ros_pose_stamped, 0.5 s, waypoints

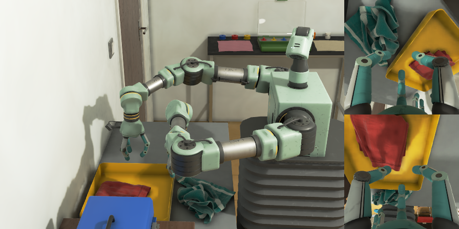R 629 -19 967, 2 4 -100, -45 -89 -5, 53, tips 0 -35 147, 30 18 147, -30 17 147. L 444 82 967, 4 0 -100, 41 91 2, 53, tips 0 34 147, 30 -17 147, -30 -17 147. Base. Camera 295 1465 1891, 10 -89 -45, -99 -10 -2
right_pose: {position: {x: 0.6286, y: -0.0188, z: 0.9671}, orientation: {x: -0.972, y: 0.234, z: -0.004, w: 0.023}}
right_gripper: {position: 0.0535}
right_thumb: {thumb_x: 0.0000, thumb_y: -0.0345, thumb_z: 0.1468}
right_index: {index_x: 0.0303, index_y: 0.0178, index_z: 0.1466}
right_middle: {middle_x: -0.0298, middle_y: 0.0174, middle_z: 0.1468}
left_pose: {position: {x: 0.4438, y: 0.0817, z: 0.9669}, orientation: {x: 0.211, y: 0.977, z: 0.003, w: 0.022}}
left_gripper: {position: 0.0530}
left_thumb: {thumb_x: 0.0000, thumb_y: 0.0341, thumb_z: 0.1469}
left_index: {index_x: 0.0301, index_y: -0.0174, index_z: 0.1466}
left_middle: {middle_x: -0.0299, middle_y: -0.0173, middle_z: 0.1467}
base: {forward: 0.0000, left: 0.0000, turn_left: 0.000}

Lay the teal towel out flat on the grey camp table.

right_pose: {position: {x: 0.6282, y: -0.0187, z: 0.9675}, orientation: {x: -0.976, y: 0.219, z: 0.001, w: 0.001}}
right_gripper: {position: 0.0534}
right_thumb: {thumb_x: 0.0000, thumb_y: -0.0343, thumb_z: 0.1466}
right_index: {index_x: 0.0306, index_y: 0.0180, index_z: 0.1466}
right_middle: {middle_x: -0.0292, middle_y: 0.0171, middle_z: 0.1466}
left_pose: {position: {x: 0.4321, y: 0.0718, z: 0.9666}, orientation: {x: 0.178, y: 0.984, z: -0.003, w: -0.002}}
left_gripper: {position: 0.0537}
left_thumb: {thumb_x: 0.0000, thumb_y: 0.0336, thumb_z: 0.1468}
left_index: {index_x: 0.0299, index_y: -0.0171, index_z: 0.1465}
left_middle: {middle_x: -0.0293, middle_y: -0.0167, middle_z: 0.1466}
base: {forward: -0.0002, left: -0.0002, turn_left: 0.000}
